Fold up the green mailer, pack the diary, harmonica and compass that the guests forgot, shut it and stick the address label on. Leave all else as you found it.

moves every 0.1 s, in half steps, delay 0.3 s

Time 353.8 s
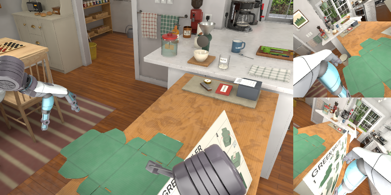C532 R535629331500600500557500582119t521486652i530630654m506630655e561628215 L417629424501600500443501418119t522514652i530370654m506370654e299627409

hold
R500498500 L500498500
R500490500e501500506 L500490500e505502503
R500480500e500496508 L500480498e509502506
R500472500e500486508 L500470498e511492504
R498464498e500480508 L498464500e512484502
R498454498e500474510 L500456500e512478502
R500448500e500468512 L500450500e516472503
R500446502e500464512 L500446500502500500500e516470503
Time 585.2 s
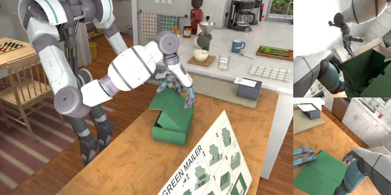C532 R529633464467594511588534468117t521489653i530626654m506627655e425626441 L539650500552555435466584543040t521472653i530412655m506412655e464671652

R489524504
hold
hold
hold
Rt500505501i500495501m500497500 L510496512502484502500t500503500i500497500m500497500
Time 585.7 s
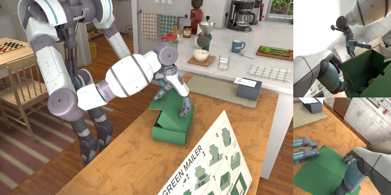C532 R527645467464593513587538468117t521489653i530627654m506627655e420626438 L539650500552555435466584543040t521472653i530412655m506412655e465671652

Rt500509501i500492501m500494500 L519490526507474506500t500505500i499495500m500495500
Rt500511500i500489500m500491500 L519484528514486509500
Rt500509500i500491500m500489500 L517478526522504513500i500498500
R500506502499498496500t500502501i500501500m500500501 L516482520523516515500
R497512504496498491500m500503500 L513486515523524515500
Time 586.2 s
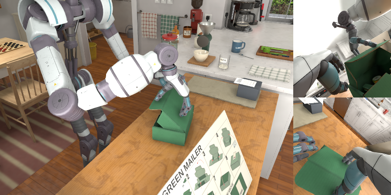C532 R527645467465593513587538469106t521495654i530620655m506623655e420626438 L542649504557559442459581542047t521475653i530408655m506408655e461673650

R491518502495498485500t500507500i500496500m500497500 L506484509521528515500
R490518500492500478500 L505480507521528515500
R492522500491500474500 L505482507521528515500
R494524501490500471500 L507482506520528514500
R498524500490500471500t500505500i500497500m500497500 L505484503520528514500e585382515
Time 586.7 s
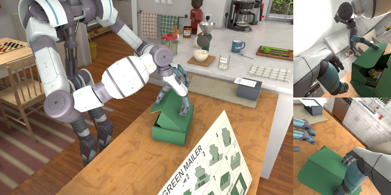C532 R526647467473596509591528469096t521501654i530616655m506619655e416628437 L544645508539576448460565564050t521477653i530407655m506407655e492651663

R500520498492500472500m500497500 L503486496520528514500
R503516496493498476500t500505500i500498500 L495490476518524514500
R502516498494500480500t500497500i500502500m500499500 L485498456514518511500
R496516499495500485500t500496500 L474508446507510507500
R494512499498500491500t500496500m500501500 L483508464
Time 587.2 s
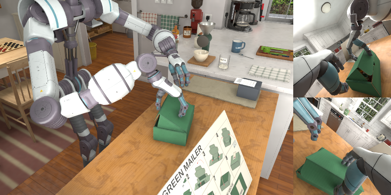C532 R526652467499600500594501467085t521506653i530611655m506613655e401635436 L544641509518588456471547583050t521477653i530407655m506407655e516621668

R498504502499500496500t500498500
Ri500501500 L500498500
hold
Rt500502500
Rt501502500
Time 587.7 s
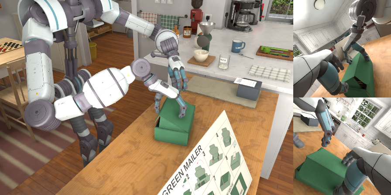C532 R526654467508600497594492467092t521500653i530613655m506614655e394638437 L540642500512591460475542587050t521477653i530407655m506407655e522619659

R498502500500500498500t501503500 L496502491
R494504499499500496500 L490506480
R494504499t501503501 L483518476
R498504500m500499500 L476530479
Rt500502501 L474534488
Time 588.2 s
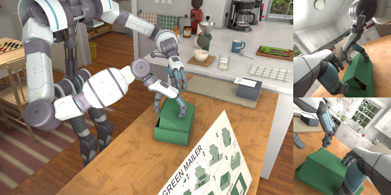C532 R526654467509600497594491467092t521501653i530613655m506614655e394638437 L539643499511591459475542587050t521477653i530407655m506407655e521619658

Rt500503500 L479532502
L482530507
Rm500498500 L485530505
L489522504
L494512501
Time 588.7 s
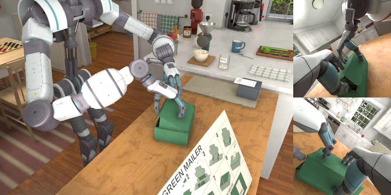C532 R526655467510599497594490467091t522502654i530614655m506614655e392639437 L533651496512591459475542587050t521477653i530407655m506407655e519626655

Rt499502500m500501500
Li500502500
hold
L498502498502502500500
L520490494505508503500i500503500
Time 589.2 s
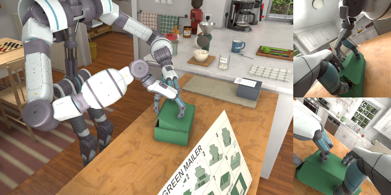C532 R526655467510599497594490467090t522503653i530614655m506613655e392639437 L532654497512590459475543587050t521477653i530406655m506407655e516629656

L548476485509516506500
L574472479513522507500i500501500
L586484477514524509500i500499500e553426450
L592494472516526511500e539458432
L591500466516530511500e531476410
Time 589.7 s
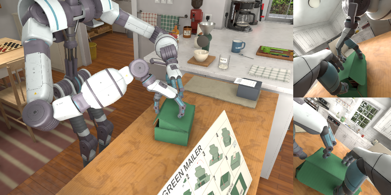C532 R525655467510599497594490467090t521503653i530614655m506613655e392639437 L538651495507592462481538590049t521477653i529408655m506407655e522622653

L583506456518532510500
L566518440518530510500
L547534430518528510500
L536546426517526508500
L520552431513520505500
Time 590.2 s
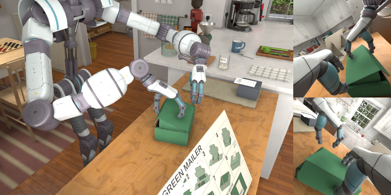C532 R526655467509600497594490467090t521503653i530614655m506613655e392638437 L560651486489597478504522597050t521477653i530407655m506407655e532610633

Rt500501500 L497560446508510502500
L478556467
L470536488501500496500
R502496502500498502500 L473516501e501506516
R506492501503498507500 L487506503
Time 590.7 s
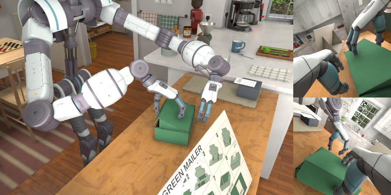C532 R526655466509600497594490467090t521503653i530614655m506613655e392638437 L564665469479597492520512597050t521477653i530407655m506407655e531610597

R510490500506498511500
R513490497505498513500t501501500
R513488497505500513500
R513488497503500513500
R513488497503500513500
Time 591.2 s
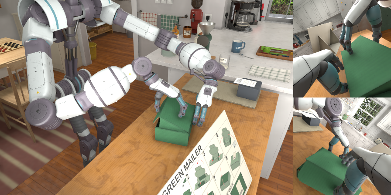C532 R526653467503600499595497469090t521503653i530614655m506613655e396637436 L560668469481598492521512597050t521477653i530407655m506407655e530612597

R513492497503500513500t501502501
R511494496502500509500
Rt502503501
hold
Rt501505500
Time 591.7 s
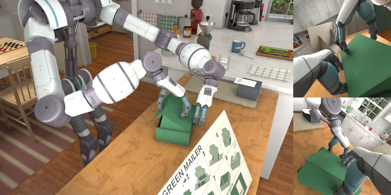C532 R529650466492600503595509469092t521501653i530614655m506613655e406633437 L560668469481598492521512597050t521477653i529407655m506407655e530612597

Rt501505500 Li501499500
R504502499500500500500
R509504498500498500500
R511504498
R513506497 Li500500499
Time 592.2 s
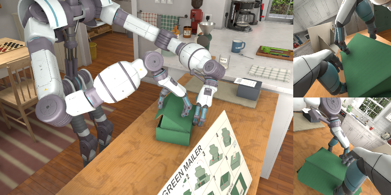C532 R530650466490599503595510469091t521502653i530614655m506613655e407633437 L560668469481598492520512597050t521477653i530407655m506407655e530612597

R513506497t501505501
R515506497502500502500
R515506495t501506501
R513506495502500502500
R511504496t501508501 Li501499501
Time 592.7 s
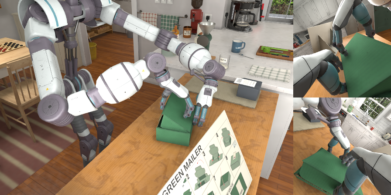C532 R532651465490599503595511470092t521501653i530614655m506613655e409633437 L560669469481598492520512597050t521477653i530407654m506407655e530612597

hold
Rt502509501
Rt502510501
hold
Rt502511501 Lt501500500
R504504499499500496500
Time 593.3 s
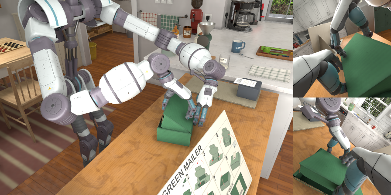C532 R534652464487599504595513470093t521500653i530614655m506613655e412632438 L561668469481598492520512597050t521477653i530407655m506407655e530612597

R504508499497500493500t502512500
R500512500496500489500
R498514502495500485500 Li501500500
R496514501495502485500t502512501
R496514501495502485500
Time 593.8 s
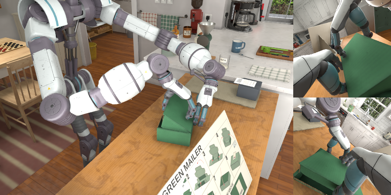C532 R534652464490599504595511471092t521501653i530614655m506613655e410633438 L561668469481598492520512597050t521477653i530407655m506407655e530612597

R496516501495500483500
R496514501495500485500
Rt502512502 Li502500500
hold
R504504499 Lt502500500
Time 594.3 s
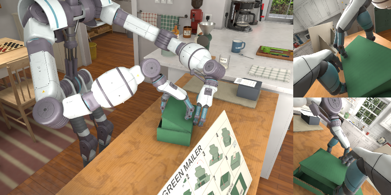C532 R533655465501600500595499470091t521502653i530614655m506613655e402637438 L561668469481598492520512597050t521477653i529407655m506407655e530612597

hold
hold
L515488515502498500500
Rt502511501 L534472532502492500500
L535456546501488496500t500500499
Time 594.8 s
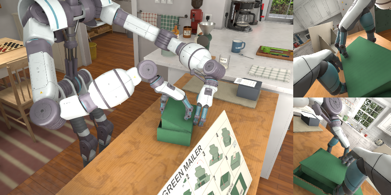C532 R532656465506600498595494470090t521503653i530614655m506613655e399638438 L561668469481598492520512597050t521477653i530407654m506407655e530612597

Rt501505500m500499500 L523450556500486492500t499500500
Rt501502500 L504440560499480487500i499500500
Rt501501500m500497500 L482436559495476485500e517470616
Rt501500500 L458442555493476484500
Rt501499500m500496500 L439456549491476486500
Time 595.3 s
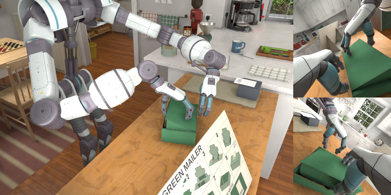C532 R533656465506600498595493470084t522509654i530614655m506615654e399638438 L567660478485598492512510599050t522477653i531407655m506407655e533608608

Rt500499500 L424474533488478487500
Rt500499500m500496500 L412488521488478489500
Rt500499499m500496500 L409494516489480492500
Rt500498499 L414498513489482492500
Rm500496500 L434508511491486494500
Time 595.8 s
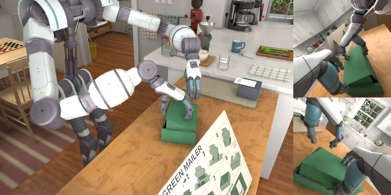C532 R533656465507600498595493470087t522506654i530614655m506615654e399638438 L553646491504598482489518598050t522477653i530407655m506407655e534603637

Rt500498500 L458522508495492497500
L477528503
L487530501
L496518501
hold
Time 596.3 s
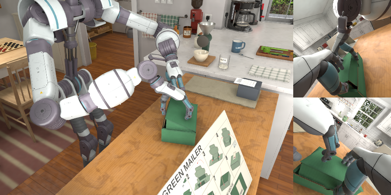C532 R533656465507600498595493470089t522504653i530614655m506614654e399638438 L536648494512596475478527594050t522477653i530407655m506407655e529613646

Rm500497501
Rm500498501 Li499501500
L500502500
Rm500498500
L500504500
hold
Rm500499500
L502502500i500502500
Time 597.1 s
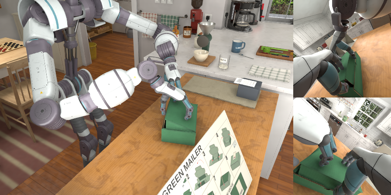C532 R533656465507600498595493470089t522503653i530614655m506612655e399638438 L535652494512596475478527594050t522477653i529406655m506407655e527615647

hold
hold
R493474496t500497500i500503500m500503500 L500498498512502500500i501502500
R484446490m500504500e497474477 L503496496522504501500e526464463
R485426474500492500500 L502494492525504499500
R489430465500484500500 L500502492525504499500i500499500
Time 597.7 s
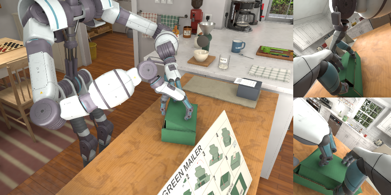C532 R533656465506600498595493470089t522503653i530614655m506612655e399638438 L535652495512596476478526594050t522477653i529406655m506407655e527615647

R496450462500474500500 L499504494527504499500i500499500
R503470464500466500500 L499504496526504501500
R507486467502464498500 L501508496520504500500i500499500
R509490467502464498500 L501510496515504499500
R508494469500464498500 L500512500508502500500
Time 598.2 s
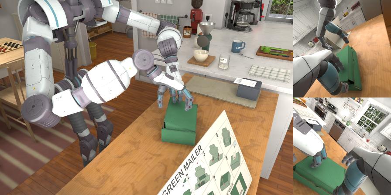C532 R530639457507600498599493485095t521500653i530616655m506616655e397629431 L535652494512599498482504598050t522477653i530407655m506407655e533607636

R508492469498464498500 L500512500
R508494471500464498500 L498516502
R508494471500464498500 L498516500
R508492469500464500500 L498516500
R508494469500464500500 L498516500
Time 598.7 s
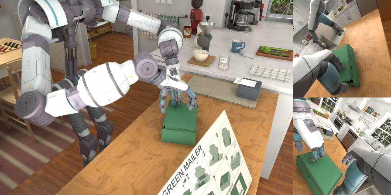C532 R532637449509600500598491520095t521500653i530616655m506616655e396622426 L535654494512599507484495599050t522477653i530407655m506407655e535605630

R510494469500464500500 L498516502
R508494469498464500500 L498516502
R508492471498464498500 L498516502
R508494471500462498500 L498514502
R508494469500462500500 Li500501500
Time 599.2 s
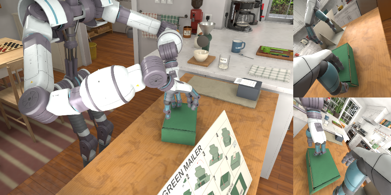C532 R534635442509600503587491549095t521500653i530616655m506616655e401618425 L534658494512599507483495598050t522477653i530407655m506407655e534607630

R510494469498464500500 L500510502
R510494471498464500500
R508494471498464500500
R508492469498464500500
R510492471498466502500
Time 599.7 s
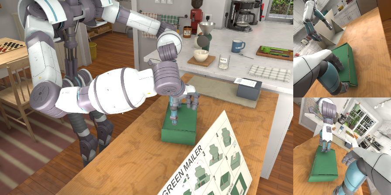C532 R536633434510599505564489576095t521500653i530616655m506616655e412613426 L534659494512599506483496599050t522477653i529407654m506407655e533608630

R508494483498480502500
Li501500501
L500508502
hold
Li501500500
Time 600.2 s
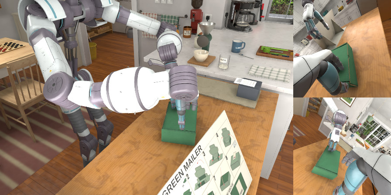C532 R539631427509599507538490592095t521500653i530616655m506616655e425605429 L534659494512599506483496599050t522477653i529407654m506407655e533608630

hold
Rt500504500i500498500m500497500 L503490505t500496500i501505500m500504500
Rt500506500i500496500m500495500 L507458514502500498500t500493500i500508500m500507500e510470510
Rt500506500 L527438528495494495500t500490500i500511500m500510500e509464537
Rt500505500i500496500m500495500 L552448545483488492500t499496500i500506500m500505500e496478571
Rt500505500i500496500m500495500 L571474562478484489500t499496500i500504500m500505500
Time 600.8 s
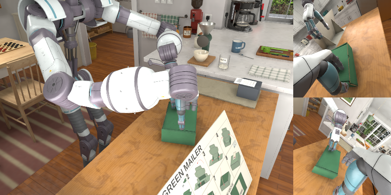C532 R538631427508599507539491592094t522501653i530616655m506615655e425605429 L534659495512599507483495599048t522477653i530408655m506408655e534608631

Rt500505500i500496500m500495500 L584484566474482486500t500497500
R502500500t500505500i500496500m500495500 L587488565472482486500t501495499i500505499m500502499
Rt500504500i500496500m500495500 L585492563470482486500t500499500i500501500m500501500
Rt500504500i500496500m500495500 L584492560471482484500t500499500i500499500
Rt500504500i500496500m500495500 L583490562473482484500e461508578
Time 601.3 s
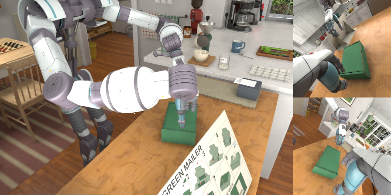C532 R538631427509599507539491592078t522510653i530609655m506607655e425605429 L549647507520598493473512595029t521468653i530418655m506418655e532604650

Rt500504500i500496500m500495500 L585490565473482484500e461510572
Rt500504500i500496500m500495500 L587492563471482484500
Rt500504500i500495500m500494500 L585496563472482486500
Rt500504500i500495500m500494500 L585492561473482484500
Rt500503500i500495500m500494500 L585490561471480484500
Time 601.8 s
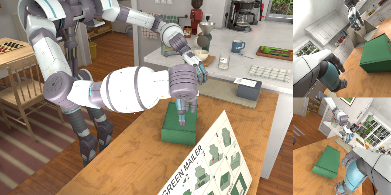C532 R538631426509599507539491592065t522516653i530603655m506599655e425605429 L573643523536589473461541583026t522465653i530419655m506419655e522606672

Rt500503500i500495500m500494500 L584494560471480484500
Rt500503500i500495500m500494500 L584494560471480484500
Rt500504500i500494500m500494500 L585494561473480484500
Rt500504500i500494500m500494500 L586496559473480484500
Rt500504500i500494500m500494500 L586494559471480482500
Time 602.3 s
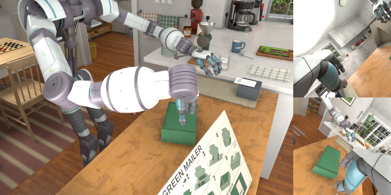C532 R538631427509599507539491592051t522521653i530596655m506590655e425605429 L597640539553574459456565561026t522465653i530419655m506419655e509618682

Rt500504500i500494500m500494500 L582508558473480484500
Rt500504500i500494500m500494500 L575528552476482487500
Rt500504500i500494500m500494500 L553552538484486489500
Rt499504500i500494500m500494500 L525578517491490494500
Rt499505500i500494500m500494500 L507580506
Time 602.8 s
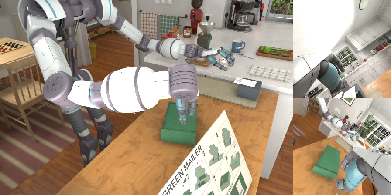C532 R538631427509599507539491592036t522527653i530586655m506580655e425605429 L620637555569554452458584535026t522465653i530419655m506419655e494644672

Rt500505500i500494500m500494500 L502564500
Rt500505500i500493499m500494499 L500540500
Rt500505500i500493499m500494499
Rt500505500i500494500
Rt500505500m500497500 L500500500
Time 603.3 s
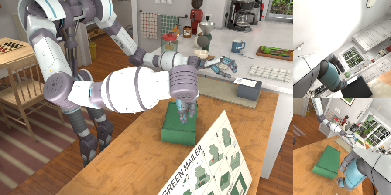C532 R539631427508599507539491592020t521533653i530577655m506571655e425605429 L628653560574547453460588525026t522465653i530419655m506419655e482662653

Rt500505500i500495500
Rt500506500i500495500
Rt500506500
Rt500506500 L500498500
Rt500506500
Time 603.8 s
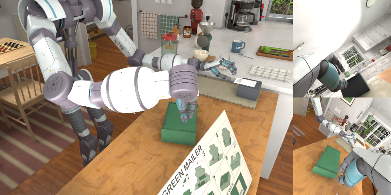C532 R538631427508599507539491592005t522541653i529568655m506564654e425605429 L627656560575547453460588525026t522465653i530419655m506419655e480663652

Rt500505500
Rt500504499i500497499m500499500
Rt501511496i500492497m500497499
Rt500505498i500495498m500499499
Rt500502499i500497499
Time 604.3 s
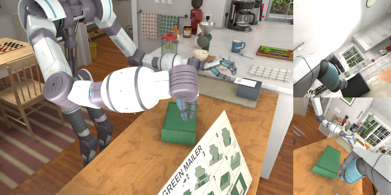C532 R538631427508599507539491592000t522549654i530565655m506564654e425605429 L627655560575547453460588525026t522465653i530419655m506419655e481663652

Rm500501500 L502502498
L512514492
L521524486
L524524483500502500500
L526516483
L526508485
Ri500498499 L523504486
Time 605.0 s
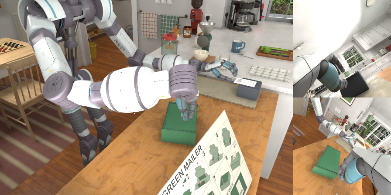C532 R538631427508599507539491592000t521549653i530564655m506563654e425605429 L630658559574547453460588525026t522465653i530419655m506419655e482663648

L512500490
L503500496
L500500500
hold
Lt500499500i500502500m500502500
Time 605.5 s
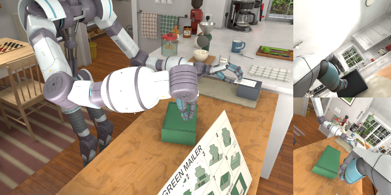C532 R538631427508599507539491592000t521549653i530564655m506563654e425605429 L636661555574547452460588525026t522465653i530419655m506419655e486662642

Lt500495500i500505500m500505500
Li500505500m500505500
Lt500496500i500505500m500505500
Lt500496500i500505500m500505500
Lt500496500i500505500m500505500
Lt499496500i500505500m500506500
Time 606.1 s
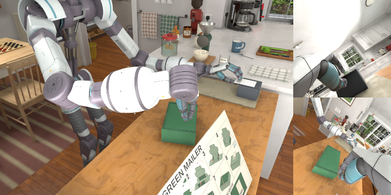C532 R538631427508599507539491592000t521550653i530565655m506563654e425605429 L636661555574547452460588525018t522462653i530423655m506423655e486662642

Lt499496500i500506500m500506500
Lt500496500i500506500m500506500
Lt500495500i500505500m500501500
Lt500495500i500501500m500500499
Lt501495498i500505498m500504498
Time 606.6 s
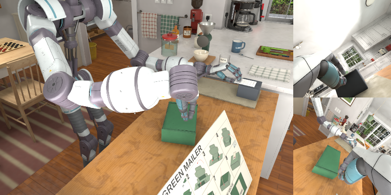C532 R538631427508599507539491592000t521550653i530565655m506563654e425605429 L636661555574547452460588525005t521456653i530430655m506431655e486662642

Lt502487495i499511495m500508496
Lt502480492i499517493m501511496
Lt503478492i499517493m501510496
Lt503480492
hold
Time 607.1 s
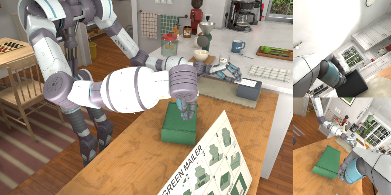C532 R538631427508599507539491592000t521550653i530565655m506563654e425605429 L636660555574547452460588525001t521454653i530432655m505432655e486662642

hold
L505494497503500505500t502481493
L509480494505500507500
L514466491506500509500
L517462489506500511500
